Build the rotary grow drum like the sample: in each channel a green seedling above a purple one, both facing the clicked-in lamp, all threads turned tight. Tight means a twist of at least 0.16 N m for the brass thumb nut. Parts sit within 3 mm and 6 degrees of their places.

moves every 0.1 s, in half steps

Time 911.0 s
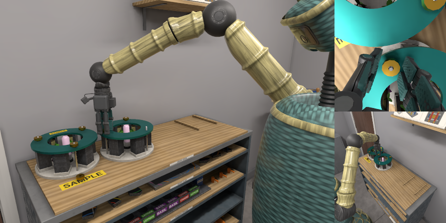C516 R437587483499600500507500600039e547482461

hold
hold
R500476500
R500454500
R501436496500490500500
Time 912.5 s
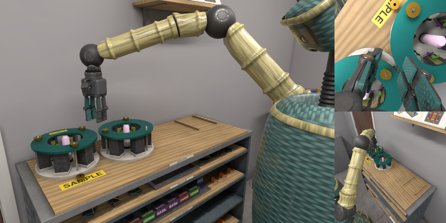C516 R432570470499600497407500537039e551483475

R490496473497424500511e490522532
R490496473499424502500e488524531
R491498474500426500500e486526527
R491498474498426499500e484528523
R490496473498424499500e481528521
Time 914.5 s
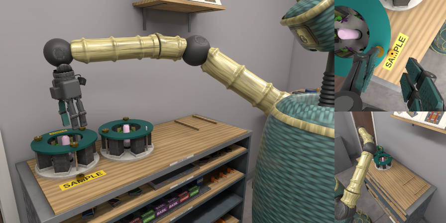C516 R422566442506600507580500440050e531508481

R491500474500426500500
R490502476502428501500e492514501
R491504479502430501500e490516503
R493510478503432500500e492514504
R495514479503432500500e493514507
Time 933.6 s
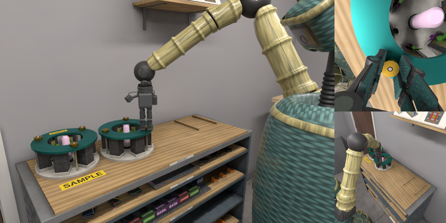C516 R480587490500600500495500600024e582465479

hold
hold
hold
R500500497501484498500
R500500497500440500500
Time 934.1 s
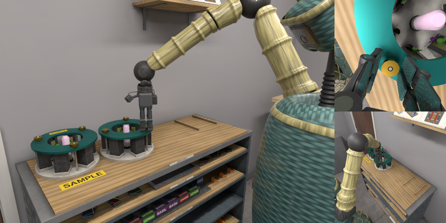C516 R480586490500600500484500599038e582465480

R500500500500400500500e521528584
R502502504500384500500
R500502503500382500500e521546598
R500500497500382500500
R500498497500380500500e515554589
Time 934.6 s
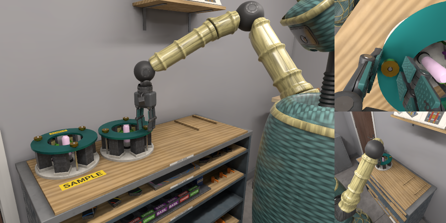C516 R480587490500600500405500531038e587475503

R500500500500382500500
R499502502498384499500e508556575
R498500499498384499500
R500500500500386500500e506556561
R501500498500386500500
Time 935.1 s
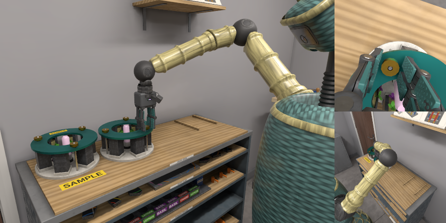C516 R480587490500600500429500430038e590490523

R501500498500388500500e500554552
R498500499500390500500
R498502499498392499500e498550540
R501500498498392499500
R500500500500392500500e499548533
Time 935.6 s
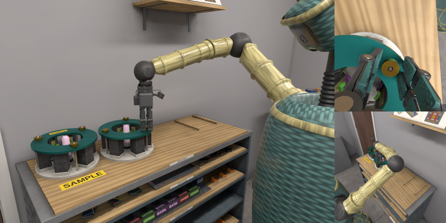C516 R480587490500600500524500403038e589504534

R500500500500392500500
R500502500500392500500e495544528
R500500497500392500500
R500500497500392500500e495542524
R500500497500392500500
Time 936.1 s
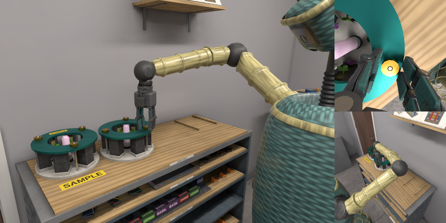C516 R480587490500600500595500470038e588515542

R500500500500392500500e495540521
R500498500500392500500
R500500500500394500500e494536515
R500502500500396500500
R500502500500398500500e494534513
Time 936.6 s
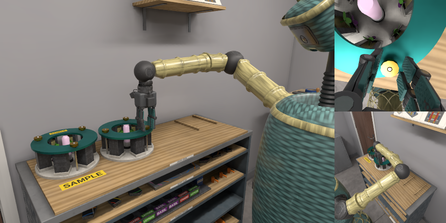C516 R480587491500600500577500564038e587525546

R500500497500398500500e492536514
R500500497500398500500
R498500499500396500500e493530510
R500500500500406500481
R500500500500446500500
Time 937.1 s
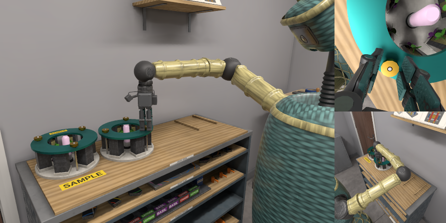C516 R480587490500600500498500600028e585533549

R501500498500482500500
hold
R500500500500510500500
R500500500500548500492e501490496
R500500500500586500500e502484494
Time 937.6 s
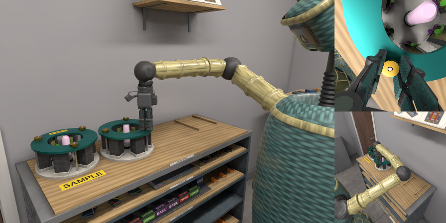C516 R480587490500600500519500598024e585533549

R500500500500602500500
R500500500500602500500e505468489
R500500500500602500500
R500498500500604500500e505468486
R500498500500604500500
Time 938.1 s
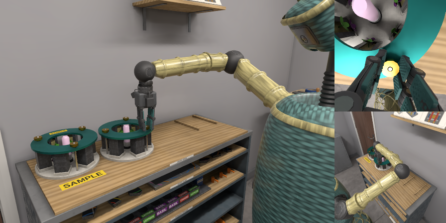C516 R480587490500600500592500539024e587525546

R500500500500602500500e503468485
R500500500500604500500
R500500500500606500500e503466482
R500500500501606498500
R500500500500608500500e502464480
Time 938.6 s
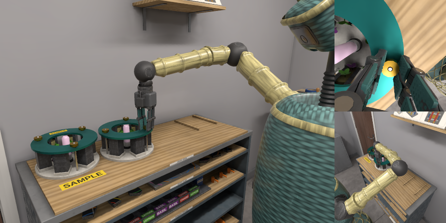C516 R480587490500600500583500445024e588515541

R498500499500608500500
R498500499500608500500e501460474
R498500499500608500500
R498500499500608500500e502456470
R500500500500608500500
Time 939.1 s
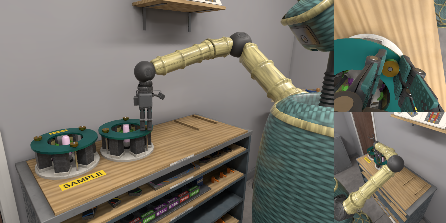C516 R480587490500600500497500400024e589503534

R500500500500608500500e501454464
R498500499501610498500e499454460
R498500499500612500500
R498500499500612500500e497448449
R500500500501614498500e495450448
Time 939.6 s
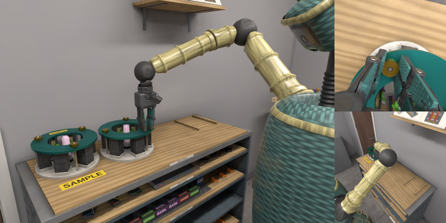C516 R480587490500600500412500453024e589490522

R500500500500616500500
R500500500500618500504e493444431
R500500500501618498500e489448426
R500500500501618498500e486448419
R500500500501620498500e482448411
